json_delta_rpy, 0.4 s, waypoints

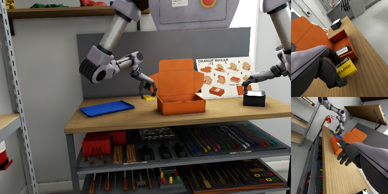R 417 -242 927, 2 31 -95, 7 95 31, 0, tips 56 104 74, 23 78 125, 5 73 129, -13 74 121, -40 102 103. L 355 304 908, 0 0 -100, -63 77 0, 47, tips 15 -14 124, 23 -76 125, 5 -76 125, -12 -43 55, -28 -40 50. Base. Camera -876 -108 1214, 92 32 -23, 32 -95 -4

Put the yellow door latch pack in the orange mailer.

{"right": {"position": {"x": 0.4, "y": -0.2, "z": 0.1}, "rotation": {"roll": 0.1, "pitch": 0.0, "yaw": 0.0}, "thumb": {"thumb_x": -0.7, "thumb_y": 0.5, "thumb_z": 0.0}, "index": {"index_x": 0.1, "index_y": -0.2, "index_z": 0.0}, "middle": {"middle_x": 0.0, "middle_y": 0.0, "middle_z": -0.2}, "ring": {"ring_x": -0.1, "ring_y": 0.2, "ring_z": 0.3}, "little": {"little_x": 0.1, "little_y": 0.5, "little_z": -0.8}}, "left": {"position": {"x": 69.2, "y": -100.2, "z": -6.0}, "rotation": {"roll": -0.2, "pitch": 0.0, "yaw": -12.4}, "grip": 0.34, "thumb": {"thumb_x": 1.2, "thumb_y": -13.4, "thumb_z": -1.9}, "index": {"index_x": -0.9, "index_y": 7.3, "index_z": -1.0}, "middle": {"middle_x": 0.0, "middle_y": 7.3, "middle_z": -2.1}, "ring": {"ring_x": 0.1, "ring_y": -0.1, "ring_z": -0.1}, "little": {"little_x": 0.3, "little_y": 0.4, "little_z": 0.4}}, "base": {"forward": 0.1, "left": 0.0, "turn_left": 0.0}}
